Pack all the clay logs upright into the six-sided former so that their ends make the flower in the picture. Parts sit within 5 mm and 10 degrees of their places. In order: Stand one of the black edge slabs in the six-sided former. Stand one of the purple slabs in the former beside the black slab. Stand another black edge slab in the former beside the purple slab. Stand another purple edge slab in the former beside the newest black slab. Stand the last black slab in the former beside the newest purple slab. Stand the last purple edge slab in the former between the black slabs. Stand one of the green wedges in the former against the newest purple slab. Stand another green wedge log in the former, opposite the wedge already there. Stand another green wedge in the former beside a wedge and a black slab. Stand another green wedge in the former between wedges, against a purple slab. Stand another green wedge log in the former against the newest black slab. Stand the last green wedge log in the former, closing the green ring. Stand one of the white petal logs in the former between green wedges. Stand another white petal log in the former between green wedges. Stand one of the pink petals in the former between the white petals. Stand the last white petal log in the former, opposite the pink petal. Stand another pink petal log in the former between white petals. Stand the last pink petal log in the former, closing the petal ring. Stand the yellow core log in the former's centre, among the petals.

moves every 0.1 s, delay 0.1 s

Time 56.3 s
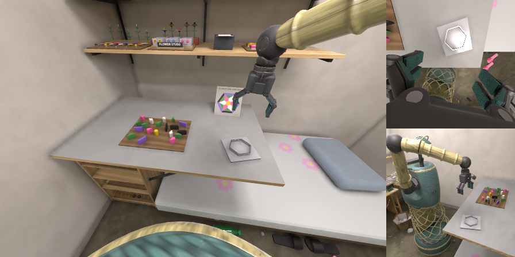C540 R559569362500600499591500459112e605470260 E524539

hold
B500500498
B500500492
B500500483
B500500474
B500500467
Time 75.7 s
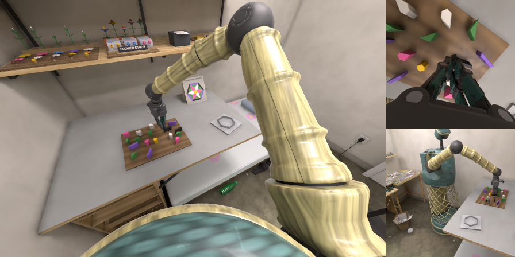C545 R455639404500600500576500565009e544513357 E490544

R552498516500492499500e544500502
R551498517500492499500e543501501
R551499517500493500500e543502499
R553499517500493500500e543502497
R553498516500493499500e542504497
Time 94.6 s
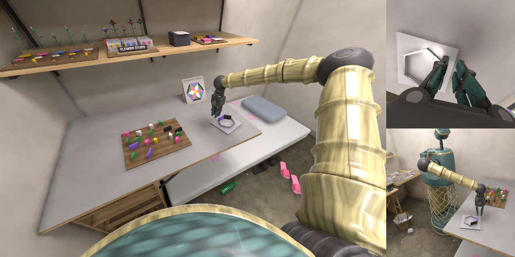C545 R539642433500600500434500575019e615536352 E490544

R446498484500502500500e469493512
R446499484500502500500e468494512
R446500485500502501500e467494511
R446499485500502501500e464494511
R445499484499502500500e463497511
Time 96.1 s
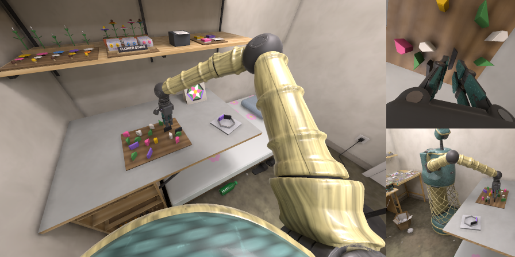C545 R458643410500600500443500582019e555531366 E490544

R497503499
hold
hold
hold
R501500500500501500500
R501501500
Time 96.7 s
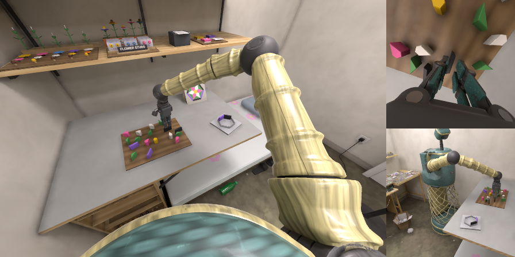C545 R457644410500600500443500582019e554531366 E490544

R500505500
R499510500
R499512500
R500511499
R500509499
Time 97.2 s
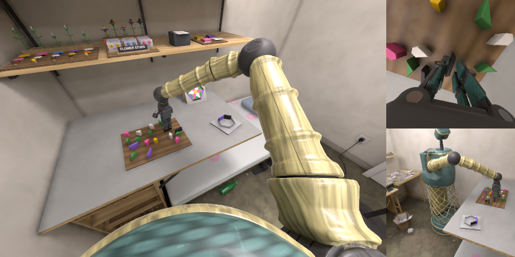C545 R457649410500600500444500583019e553534367 E490544

R500506500
R500503500
R500501500
R500501500500500500488
R499500500
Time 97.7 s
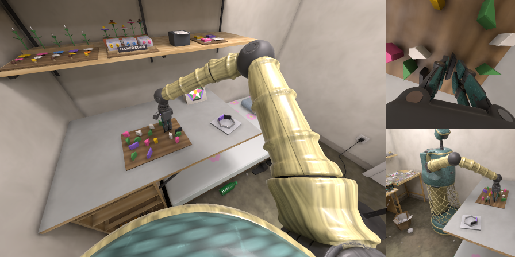C545 R457651410500600500444500583019e552534367 E490544

hold
hold
R500500499
R500500499500500500497
hold
hold
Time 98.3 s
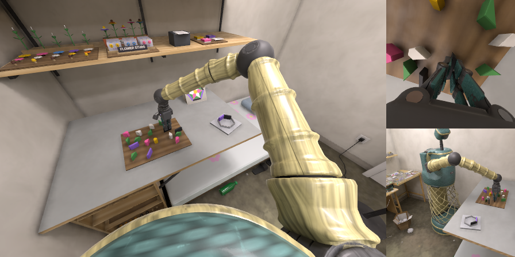C545 R457651410500600500444500583009e552534367 E490544

hold
R501489500e505497499
R501479500
R500472500
R498473500
R499482500
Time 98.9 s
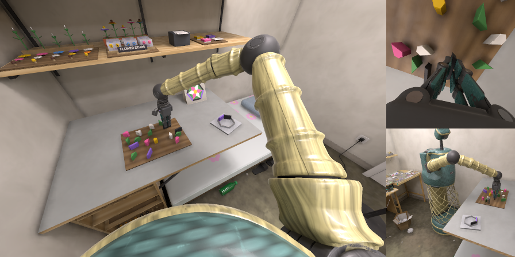C545 R457642410500600500444500583009e554531366 E490544

hold
hold
hold
R511499502500507500500e510498499
R524499504500514500500e519494497
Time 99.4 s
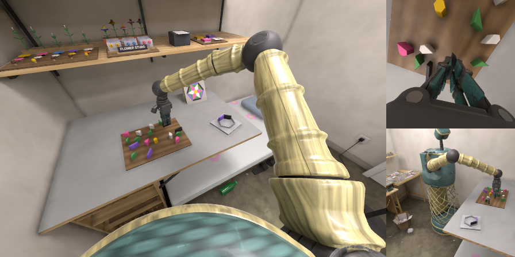C545 R459639410500600500447500585009e556528365 E490544

R530498505500517500500e521492496
R529499504500517500500
R528499505500517500500
R529498505500518500500
R531498505500518500500e520492494
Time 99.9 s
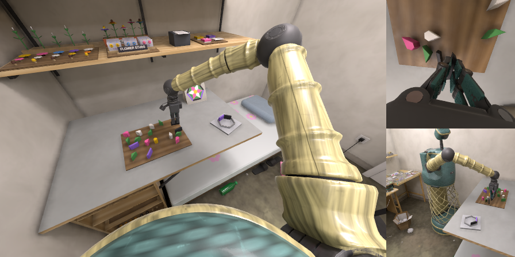C545 R473638413500600500474500597009e565524363 E490544

R531499505500518500500e521494494
R531499505500518500500e520493494
R531498505499518499500e518493494
R530498504499518499500
R530499505500518500500
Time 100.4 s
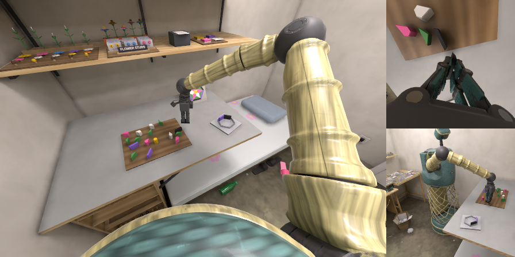C545 R490638416500600500508500600009e576520360 E490544

R530499505500518500500
R531498505500518500500e517494493
R530498505500517500500e517495493
R530499505500518499500e516495492
R528498505500518499500
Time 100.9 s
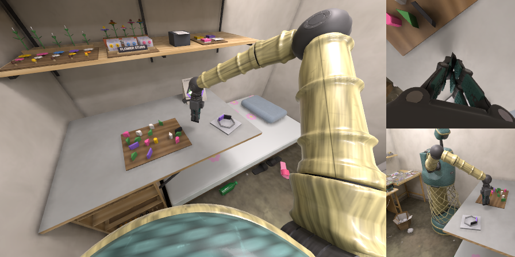C545 R507637418499600500541500591009e585516355 E490544

R530498505500518500500
R531498504500518500500
R531498505500518500500
R529499505500517500500e514497493
R529499505500517499500e515498493
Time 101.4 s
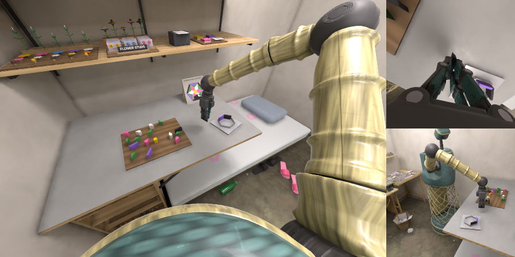C545 R525637421499600500572500570009e595513350 E490544

R529498505500518499500e513496493
R531498505500518500500
R530499504500518500500
R530499505500518500500
R529499505500518500500
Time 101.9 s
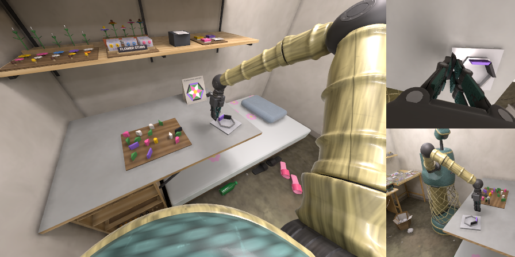C545 R540636423500600500590500544009e601511347 E490544

R528501504500517499500e510500495
R521506503500512499500e507503498
R512509502500507500500
R505508501
hold
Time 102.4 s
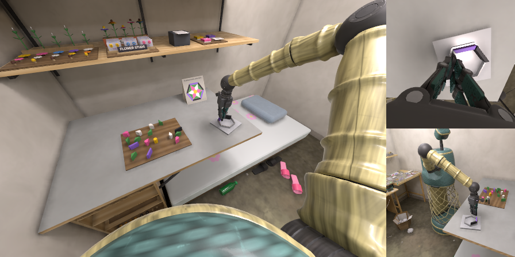C545 R551639425500600500597500523009e605511344 E490544

R499501499
R499500499
hold
hold
R498501499
R497503499500501499500
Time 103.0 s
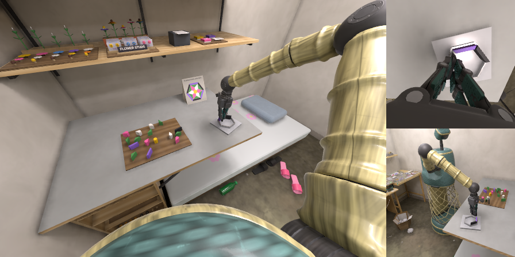C545 R551640425500600500597500523009e605512345 E490544

R498505499
R499506500
R501507501500499500500
R502508501
R501510501
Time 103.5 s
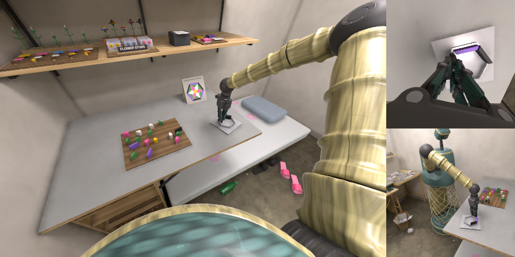C545 R551643425501600500597499523009e603513346 E490544

R500510500
R499510500
R498510500
R499508499500501500500
R499504499
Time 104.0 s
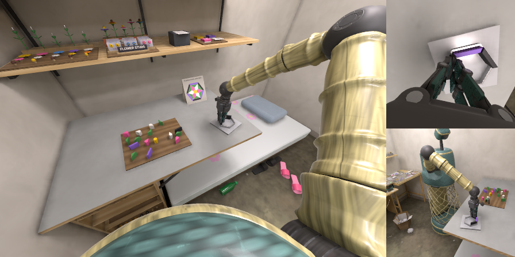C545 R551648426501600500597499523009e602515349 E490544

R499501499
hold
hold
R499500499500500500504
hold
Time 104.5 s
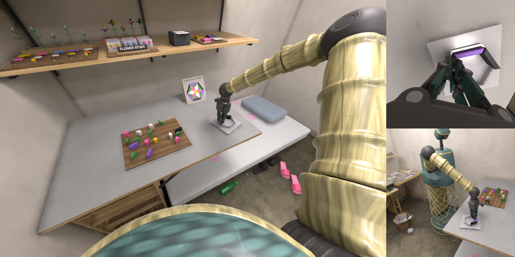C545 R551650426501600500598499522012e601516349 E490544

hold
hold
hold
hold
R497486498500500501500e506495495
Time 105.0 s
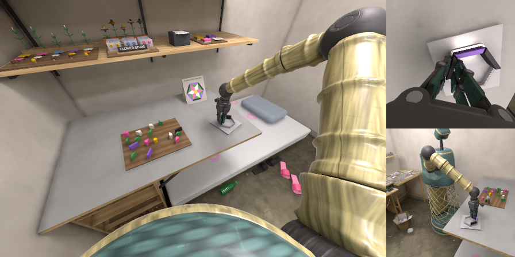C545 R551650426501600500598499522013e601516349 E490544

R491475494500501501506e505488491
R476479485500502501500e492483493
R460491476500503500500e478483499
R452497473500504500500e471483501
R452499471500504500500e468484502
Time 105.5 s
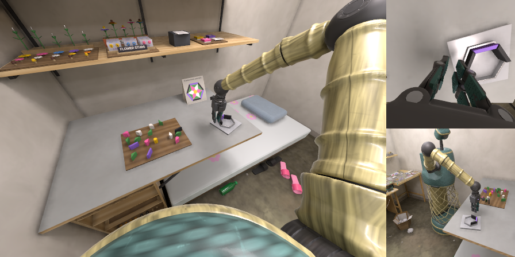C545 R536642417500600500598500518019e595507346 E490544

R454499471499504500500e467485502
R453499472499505500500e465486501
R453500472500505501500e465487500
R454499472500504501500e465488500
R453498472499504500500e463489500
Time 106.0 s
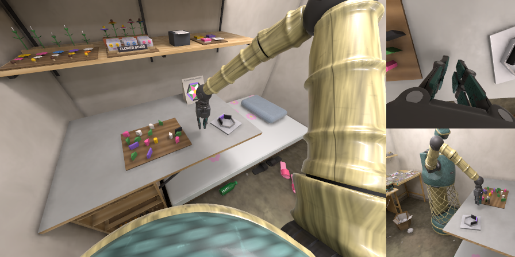C545 R511642401500600501600500509019e575499347 E490544

R453499472499504500500e461491499
R453500472500504501500e460491497
R454499472500504501500e461491496
R454499472500504501500e460493495
R454499472500504501500e460494494
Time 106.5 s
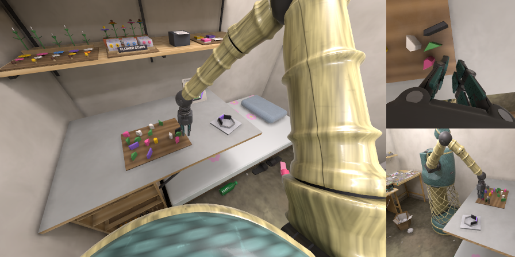C545 R485642386500600501600500501019e552494345 E490544

R453500471499504500500e459495493
R454499472499504500500e460496492
R454499472500504501500e460497491
R454499472500504501500e461497489
R454500471500504500500e460499488
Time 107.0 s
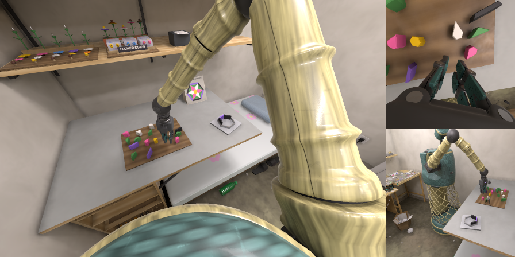C545 R460641371500600500600500493019e529491340 E490544

R454500472500504500500
R458500475500504501500
R464501478499504501500
R475505485
R485508491
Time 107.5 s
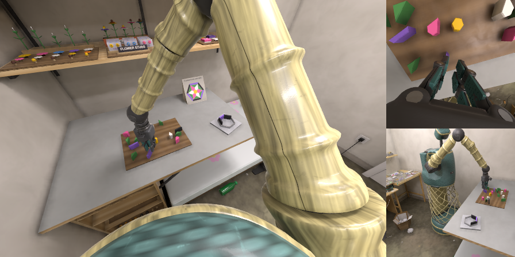C544 R440642359501600500599499487019e511492334 E490544

R494506496
R499502499
R500501500
hold
hold
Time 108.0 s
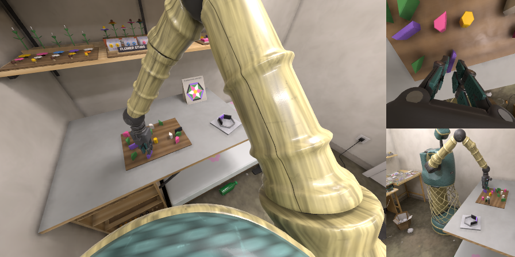C545 R438644358500600500599500487019e509493333 E490544

hold
R501499500500501500500
hold
R501502501
R501507501e499505504
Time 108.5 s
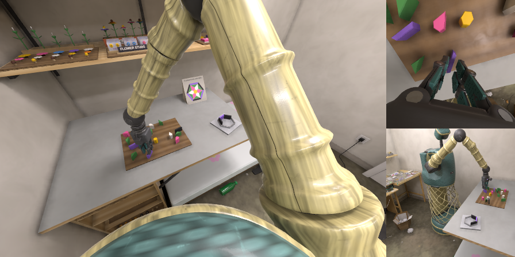C545 R438644358500600500599500486019e509493333 E490544

R500511501e496507505
R500513501e494507504
R500511500e494506502
R500507499e496504501
R500504499e498502501
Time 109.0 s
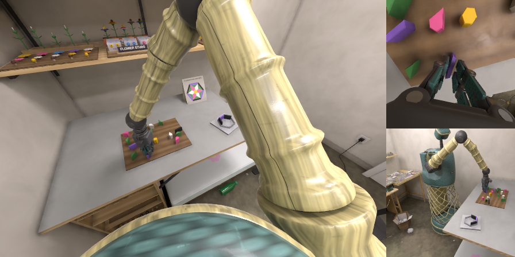C545 R439650358500600500599500486019e507497335 E490544

Re499501500
R500501500
R499500500
R499500500500500500488
hold
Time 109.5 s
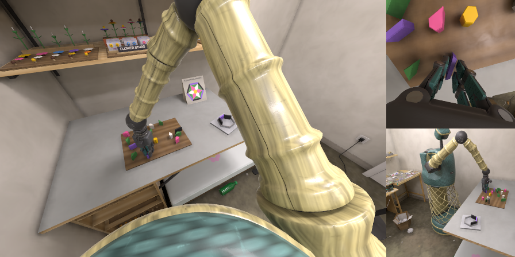C545 R438651358500600500599500486018e506497335 E490544

hold
hold
hold
R501500500501500500497
hold
R500500500500500500500
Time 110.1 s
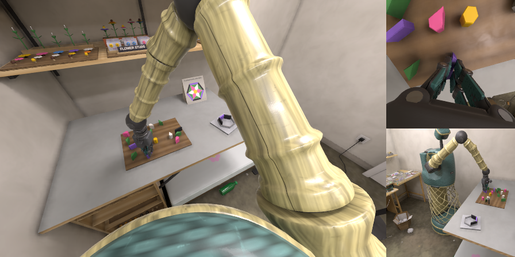C545 R438651358500600500599500486009e506497335 E490544

R500500500
R500498500
R500489500
R500480500
R500473500e515486495
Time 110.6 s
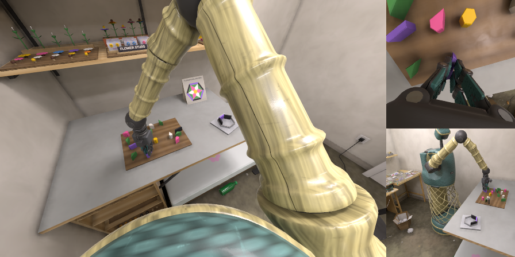C545 R439647358500600500599500486009e507496335 E490544

R499473499e515487496
R499483500
hold
R500500500
hold
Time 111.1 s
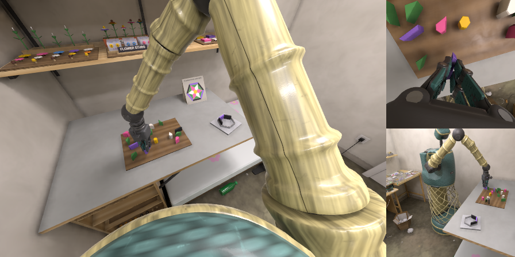C545 R438639358500600500599500486009e512491333 E490544

R501500500
hold
hold
R501501500
hold
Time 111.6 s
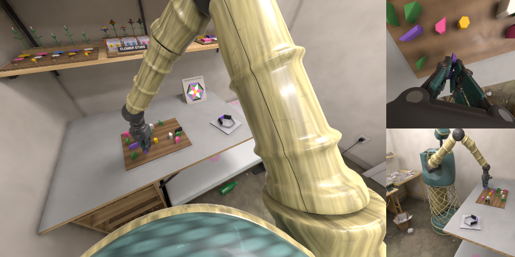C545 R439639358500600500599500486009e512491333 E490544

hold
hold
R513499506500496500500
R528499513500491500500
R540498520500487501500
R546499522500485500500e547502518
